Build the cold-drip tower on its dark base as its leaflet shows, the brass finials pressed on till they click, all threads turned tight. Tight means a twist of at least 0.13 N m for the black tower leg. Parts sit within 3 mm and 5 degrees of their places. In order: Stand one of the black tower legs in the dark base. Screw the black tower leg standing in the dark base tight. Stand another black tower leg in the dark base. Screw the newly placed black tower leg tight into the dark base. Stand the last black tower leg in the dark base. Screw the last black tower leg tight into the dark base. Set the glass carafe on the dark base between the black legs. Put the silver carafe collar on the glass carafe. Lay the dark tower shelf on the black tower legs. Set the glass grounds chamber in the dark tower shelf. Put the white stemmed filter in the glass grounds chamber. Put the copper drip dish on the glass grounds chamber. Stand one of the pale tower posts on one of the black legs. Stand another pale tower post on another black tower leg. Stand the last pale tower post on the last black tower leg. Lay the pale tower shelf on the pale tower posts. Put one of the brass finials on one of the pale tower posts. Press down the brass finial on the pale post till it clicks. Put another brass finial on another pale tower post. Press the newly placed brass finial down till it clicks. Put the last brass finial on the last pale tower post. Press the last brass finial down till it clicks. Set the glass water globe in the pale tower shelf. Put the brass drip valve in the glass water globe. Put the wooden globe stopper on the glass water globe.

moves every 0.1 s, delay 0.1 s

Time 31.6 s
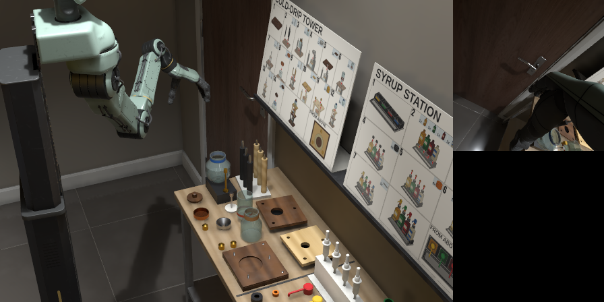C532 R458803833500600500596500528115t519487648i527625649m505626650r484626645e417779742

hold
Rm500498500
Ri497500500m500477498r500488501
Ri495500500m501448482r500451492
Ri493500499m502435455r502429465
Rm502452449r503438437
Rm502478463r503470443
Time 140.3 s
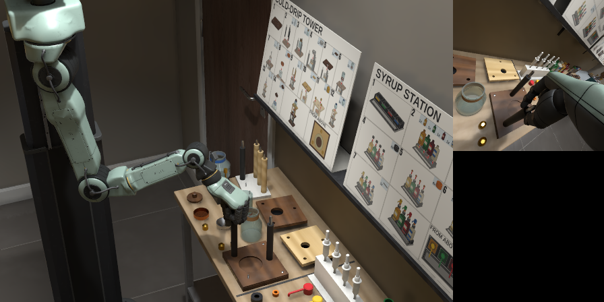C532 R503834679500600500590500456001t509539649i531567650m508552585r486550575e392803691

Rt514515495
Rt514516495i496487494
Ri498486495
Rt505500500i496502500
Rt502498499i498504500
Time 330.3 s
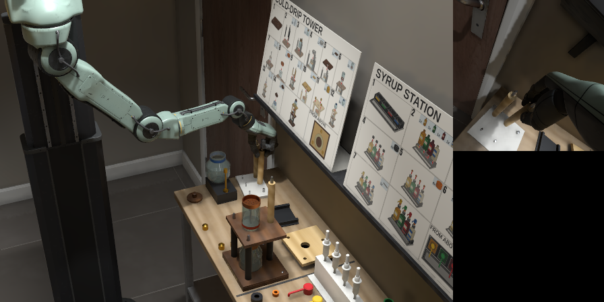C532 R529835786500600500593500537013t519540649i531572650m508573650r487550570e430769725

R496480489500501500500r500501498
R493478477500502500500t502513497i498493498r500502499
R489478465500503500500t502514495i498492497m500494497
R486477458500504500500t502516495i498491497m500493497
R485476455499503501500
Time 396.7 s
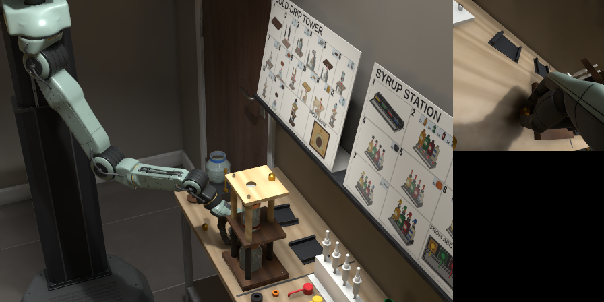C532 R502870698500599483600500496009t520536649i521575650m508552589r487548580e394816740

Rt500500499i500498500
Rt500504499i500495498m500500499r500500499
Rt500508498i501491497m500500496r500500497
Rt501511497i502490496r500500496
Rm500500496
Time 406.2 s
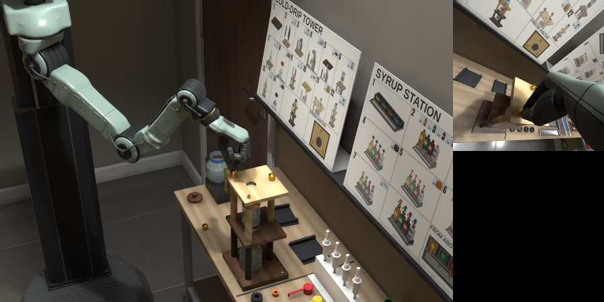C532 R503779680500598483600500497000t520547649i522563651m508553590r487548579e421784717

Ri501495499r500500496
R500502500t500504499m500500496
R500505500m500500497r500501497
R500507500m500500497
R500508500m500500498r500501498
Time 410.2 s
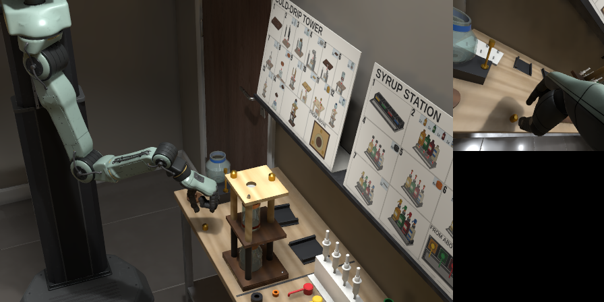C532 R477853722500600500600500497019t519530649i520583650m508553589r487549580e373826750

hold
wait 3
R501508500
R501517500
R500522500
R500523499
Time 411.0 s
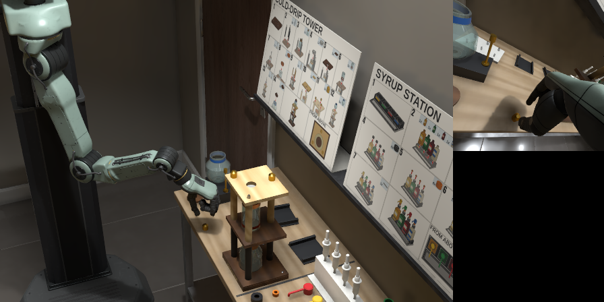C532 R477858722500600500600500497019t519530649i520583650m508553589r487549580e372826750

R500523499
R500522500
R500518500
R500513500
R500507500
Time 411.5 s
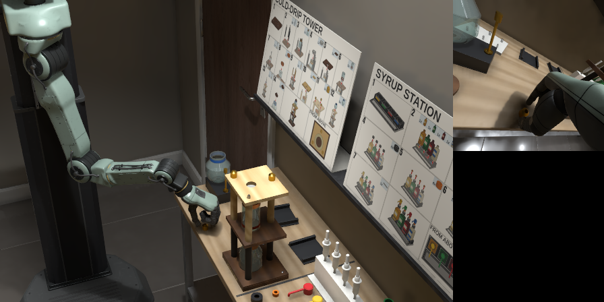C532 R477869721500600500600500497019t519530649i520583650m508553589r487549580e370827751

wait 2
Rt500502500i500499500
Rt500505500i500496500
Rt500505500
Rt500505500i500496500
Rt500504500i501496500
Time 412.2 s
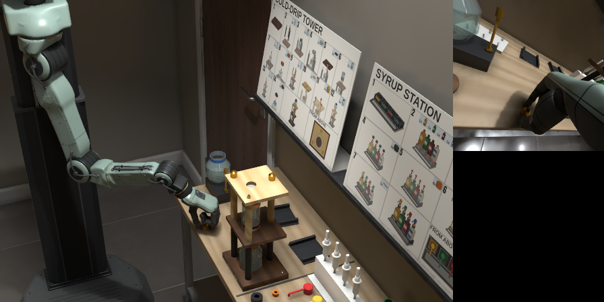C532 R477870721500600500600500497014t520533649i520580650m508553589r487549580e369827751

Rt500503500i501496500
Rt500504500i501496500
Rt500504500i500496500
Rt500499500i500496500
Rt500502499i500498499
Rt501506498i501494498m500500498r500500498
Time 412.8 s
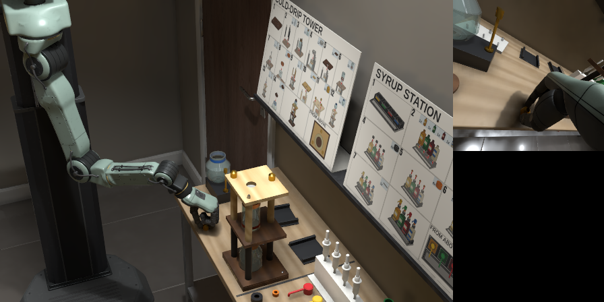C532 R477870721500600500600500497007t520538649i521575650m508553589r487549580e369827751

Rt501512497i501492497m500500496r500500496
hold
Rt500510498i501492498m500500496r500500496
Ri501491498m500500496r500500497
Rm500500496r500500497
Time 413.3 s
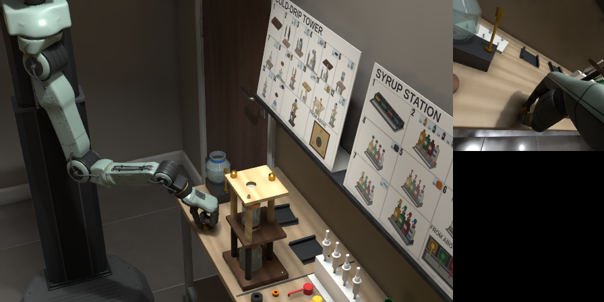C532 R477870721500600500600500497005t520539648i521574650m508553585r487549576e369827751

Rm500500496r500501497
R500499500
R500492500t501509497m500500496r500501497
R500483499
R499478494m500500497r500501497
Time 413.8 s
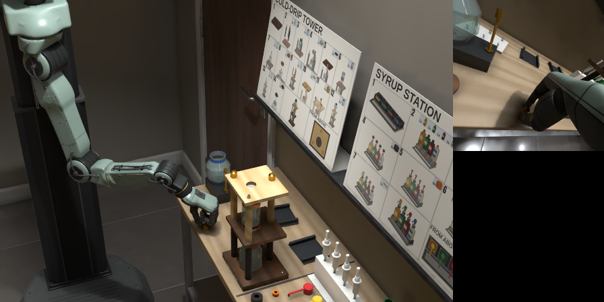C532 R477869721500600500600500497005t519539649i521574650m508553580r487550571e369827751

R498476488m500501498
R497469480
R496463473r500501499
R496459469
R495458467
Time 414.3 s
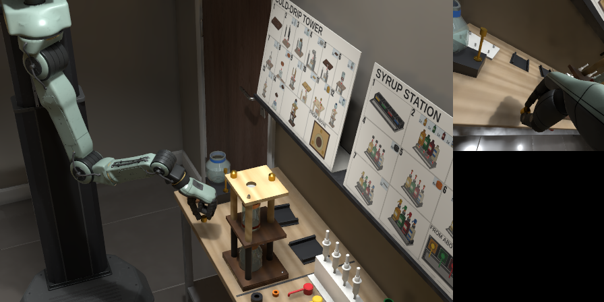C532 R476853713500600500600500497006t519539648i521574650m509554576r487551568e374825747

R496457468
R496457468
R497457468
R498456468
R499456469
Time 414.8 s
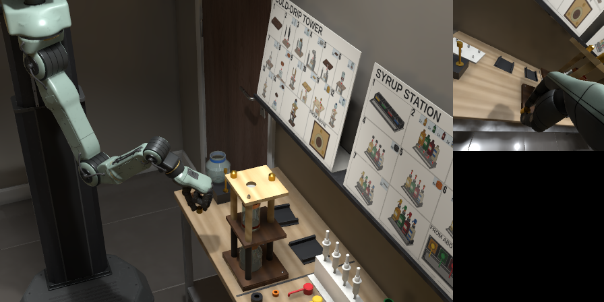C532 R474829695500600500600500497006t519539648i521574650m509554576r487552568e385819734

R501457469
R503457470
R506457470
R510457470
R514458471
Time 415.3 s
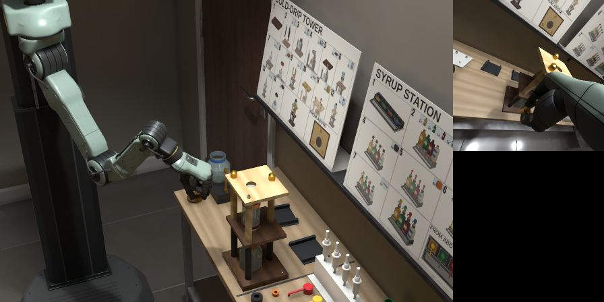C532 R475805678500600500600500497006t519539648i521574650m509554576r487552568e397806717

R520460472
R526463473
R533467476500499499500
R538472478
R540480481
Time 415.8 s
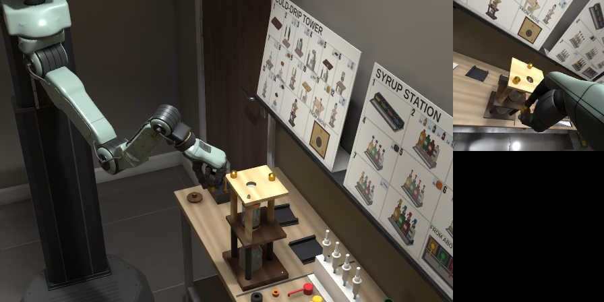C532 R488784663499600501600501498006t519539648i521574650m509554576r487552568e410783702

R541486483499501499500
R538492487t502508498
R535497490
R527502492
R517505495498501499500
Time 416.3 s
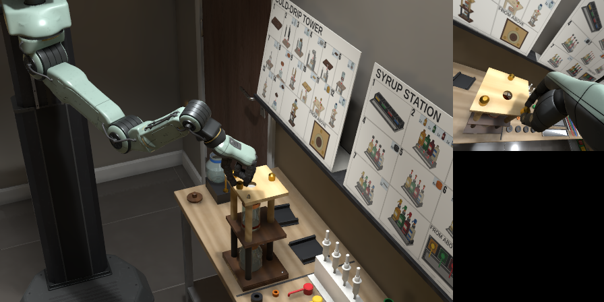C532 R509777654499600501600501498006t520539648i521574650m509554576r487552568e421761698

R508505498
R503503500
hold
R500500500500500499500
hold
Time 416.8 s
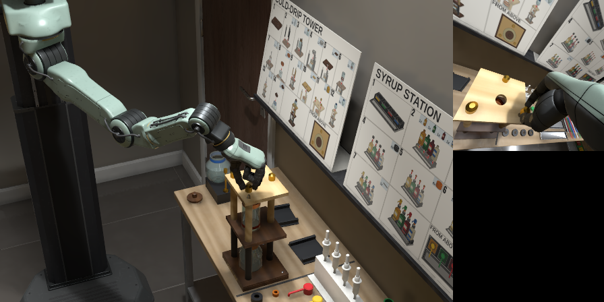C532 R513779653499600500600501497006t520539648i521574650m509554576r487552568e423758698

R500500500
hold
hold
R500503500
R500508499
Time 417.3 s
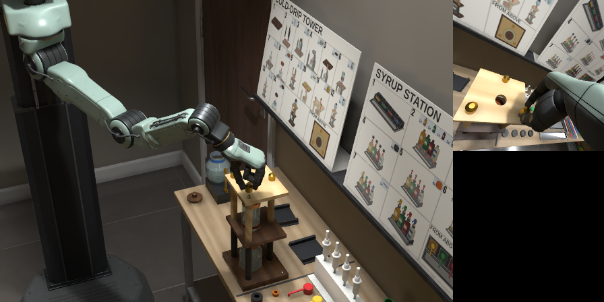C532 R513779653500600500600500497006t520539648i521574650m509554576r487552568e423758698

R500509499
R500508499
R500508500
R500507501
hold
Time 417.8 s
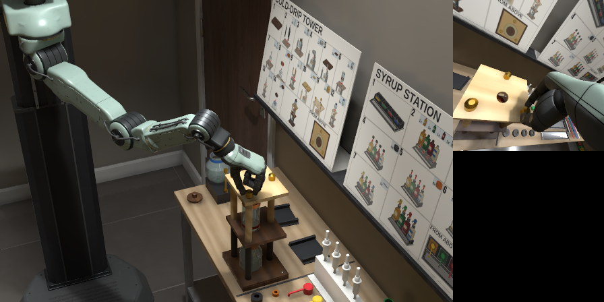C532 R514784652500600500600500497006t520539648i521574650m509554576r487552568e422760699

R500500500
hold
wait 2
Rt500504499i501495499
Rt499500500i500499500
Rt500499500i500501500
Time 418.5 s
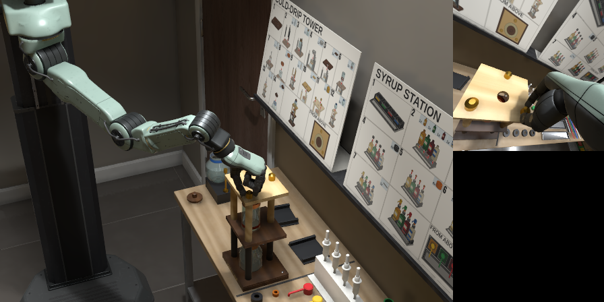C532 R514784652500600500600500497007t520539648i521574650m509554576r487552568e422761699

hold
Rt501499500i500501500
Ri500501500
Rt500496500i499504500
hold
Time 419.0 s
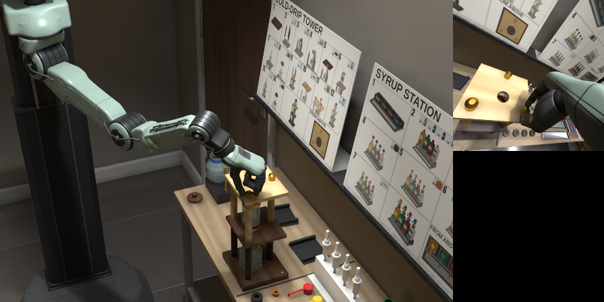C532 R514784652500600500600500497010t520537649i521576650m509554576r487552568e422761699

Rm500499502r500499502
Rm500501504r500498506
Rm500500506r500499506
Rm500497507r500499507
Rm499498508r500499506
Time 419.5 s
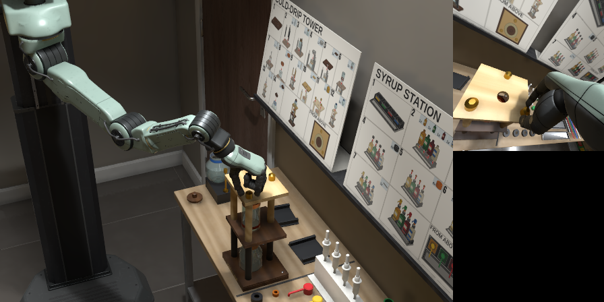C532 R514784652500600500600500497015t520533648i520580650m509554581r487550573e422760699

Rr500499505
Rm499501504r500499503
R500497500m500501503
R500492500
R499489500
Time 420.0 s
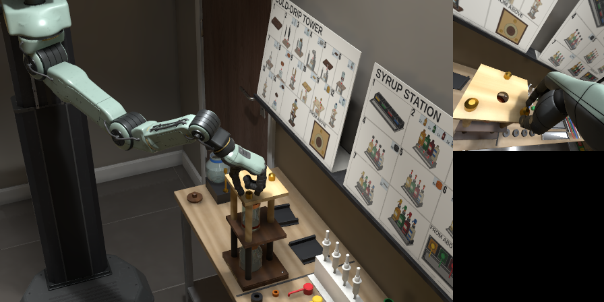C532 R514783652500600500600500497014t520533648i520580650m508552589r487548579e422760699

R499489500
R500492500
hold
hold
hold
Rt500503500i501495500
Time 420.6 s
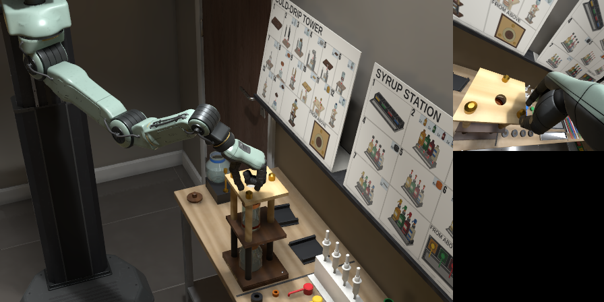C532 R514779652500600500600500497014t520533648i520580650m508553589r487548579e423758698

Rt500504500i501493500
Rt500504500
Rt500504500i501493500
Rt500503500i501494500
Rt500503500i501494500
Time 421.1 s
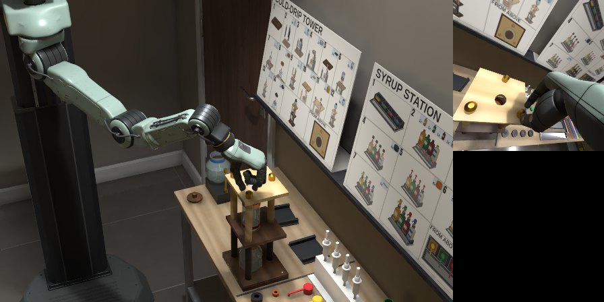C532 R514779652500600500600500497005t520538648i521572651m508553590r487548579e423758698

Rt500504500i501494499
Ri500494500
Rt499504500i500495500
Rt499504500
Rt500504500
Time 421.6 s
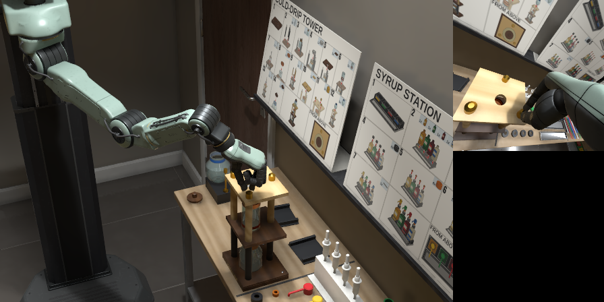C532 R514779652500600500600500497000t519543649i522564651m508553590r487548579e423758698

Rt500504500
Rt500505500
Rt500505500
Rt501503499i501496499m500500499
Rt501504498i501494498m500500497r500500498
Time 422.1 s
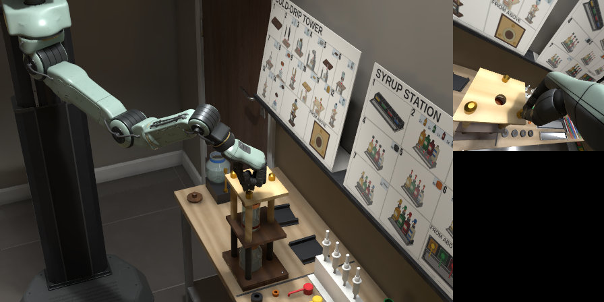C532 R514779652500600500600500497000t519548649i522564651m508553590r487548579e423758698

Rt501503499i501495499m500500496r500500497
Rt500504499i500495499m500500496r500500496
R500503500m500500496
R500507500r500501497
R500508500
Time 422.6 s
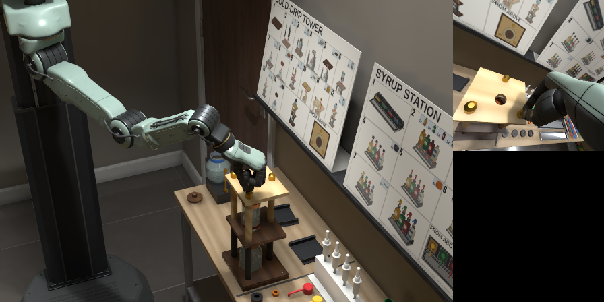C532 R514780652500600500600500497000t519547649i522562650m508553584r487548575e423758698

R499509500t501506498i501494498
R499511500t501510497i501490497m500500498r500501498
R500513500t502511496i502490496m500500496r500501497
Rt501507498i501494498
R500513499i501492498
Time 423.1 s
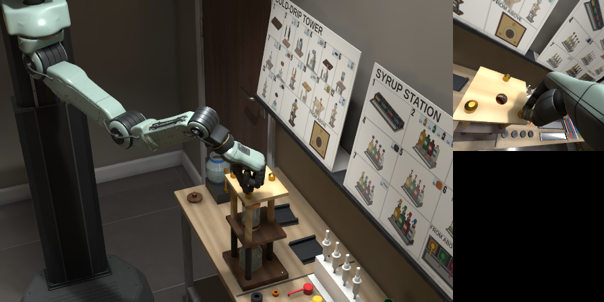C532 R514781653501600499600499497000t519547649i523561650m508553580r487550571e422759699

Rm500500501
Rr500500501
R500510500t501507498i501496499
R500503500t501495500i499508502m500500503r500499503
R500495500t500477501i497526503m500499506r500499506
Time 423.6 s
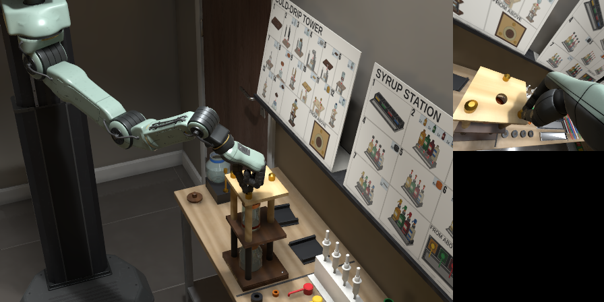C532 R514781653501600499600499497000t519546649i523561650m508553581r487550572e422759699

R500488501t501465500i497539500m500500507r500498508
R498484504t500468500i498533499m500500506
R495485515i499522497m500500503
R492490526t500493499i500508499m500500502
R490496536
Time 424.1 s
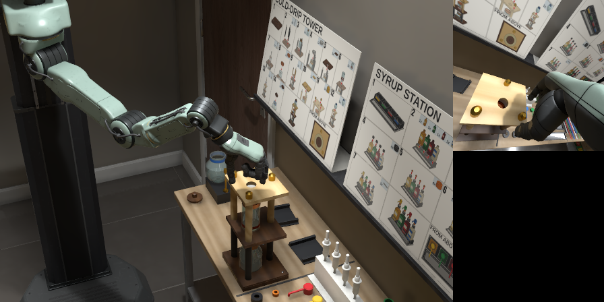C532 R512775657501600500600499497047t519510649i520601650m508552589r487548580e423759699

R488499543
R487502548
R487506550
R488510551
R489513550
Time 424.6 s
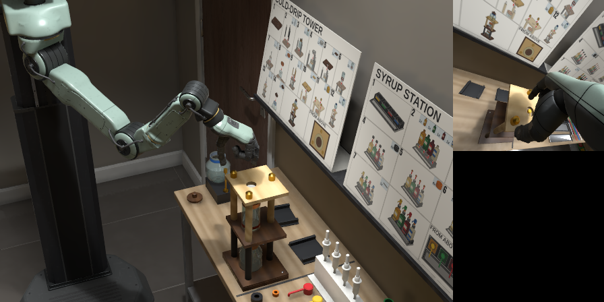C532 R506776682501600499600499497049t520510649i520602650m508552590r487548580e422776711

R489515550
R489518550
R490520549
R491522548501500501500
R491524547
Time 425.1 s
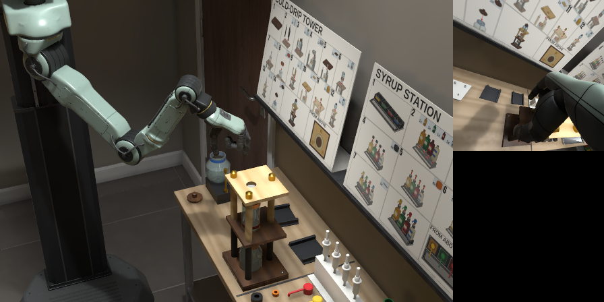C532 R500785709501600499600499496049t520510649i520602650m508552590r487548580e419792726

R492524546
R492525546
R492526545
R493527545
R493527545
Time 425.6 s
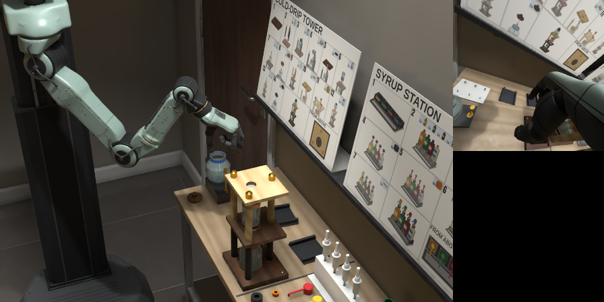C532 R495799734500600500600500496049t520510649i520602650m508552590r487548580e411806743

R493527545
R493526545
R493526544
R493526544
R493526544
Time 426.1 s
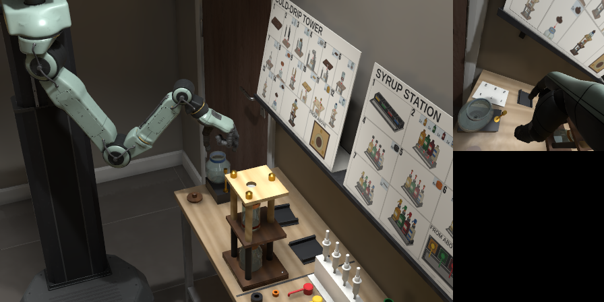C532 R491814759500600500600500496049t520510649i520602650m508552590r487548580e400815757

R493524543
R493521538
R494518531
R496514521
R497510513
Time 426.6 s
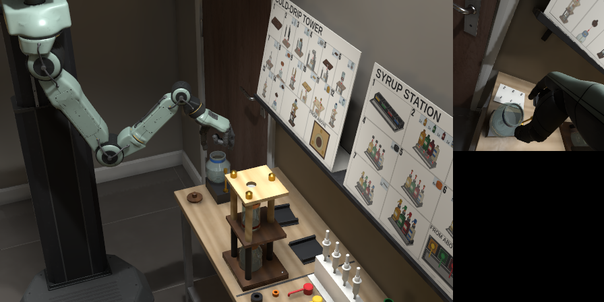C532 R488826780500600500600500496049t520510649i520602650m508552590r487548580e390820766

R499505506
hold
hold
hold
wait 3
R500506500
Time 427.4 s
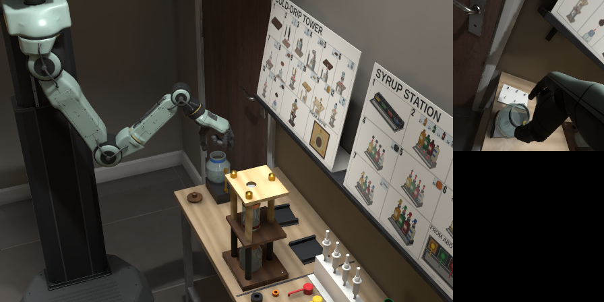C532 R487828782500600500600500497049t520510649i520602650m508552590r487548580e389821767

R501513499
R501518499
R501518499
R500515500
R500511500
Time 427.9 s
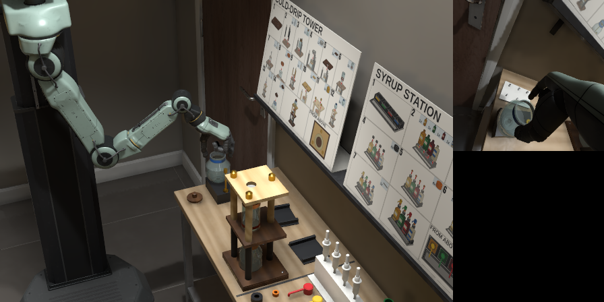C532 R488835782500600500600500497049t520510649i520602650m508552590r487548580e385822767

R500506500
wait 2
Rt500504500i500499500
Rt500507500i500496500
hold
Rt500505500i500496500
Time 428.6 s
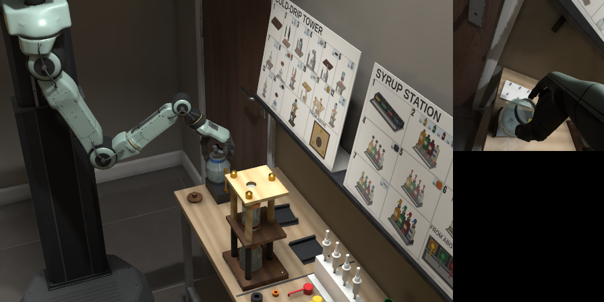C532 R488838782500600500600500497043t520514649i520600650m508552590r487548580e384823766

Rt500504500i500496500
Rt500504500i500495500
Rt500498500i500495500
Ri500495500
R500500500t500501500i500499500
